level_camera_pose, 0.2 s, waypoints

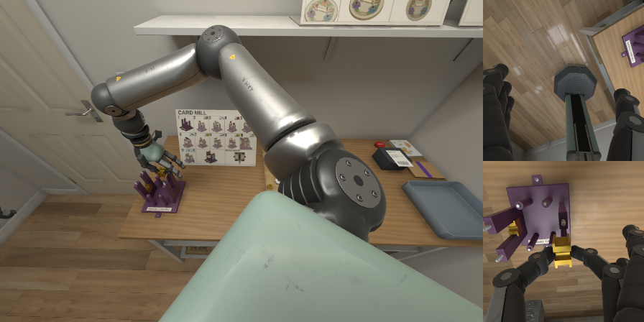R -313 499 394, 3 100 0, 100 -3 -1, 15, tips 0 -18 145, 23 78 145, 0 14 146, -23 78 145. L -548 329 84, 0 100 0, 59 0 81, 126, tips 0 76 145, 23 -74 147, 0 -74 147, -23 -74 147. Base. Head -54 48. Camera 702, 0 75 67, 100 0 0
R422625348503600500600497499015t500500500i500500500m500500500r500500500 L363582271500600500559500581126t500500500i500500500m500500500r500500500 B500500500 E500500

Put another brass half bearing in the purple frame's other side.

R422626348503600500600497499000t500518492m500475487
